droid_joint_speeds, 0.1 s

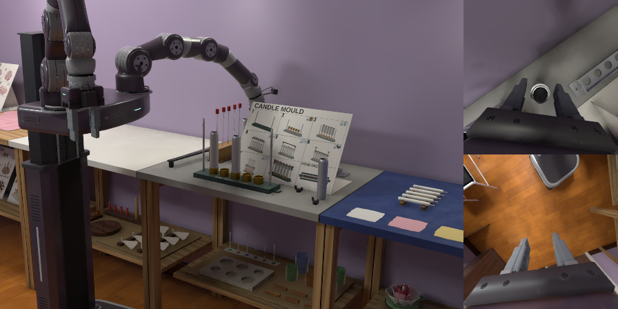R joints 40 22 -13 133 0 38 -15, 300 -387 315, 0 0 -100, 42 91 0, 47. L joints 64 72 12 45 23 31 134, 378 732 121, 34 24 -91, 58 -82 0, 54. Torso joints 811. Base. Camera 1227 -1514 649, -40 88 -26, 91 42 1

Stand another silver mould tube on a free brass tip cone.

[0.00, 0.00, 0.00, 0.00, 0.00, 0.00, 0.00, 0.50, 0.00, 0.00, -0.01, 0.00, -0.01, 0.01, 0.01, 0.85, 0.000, 0.000, 0.000, 0.00]
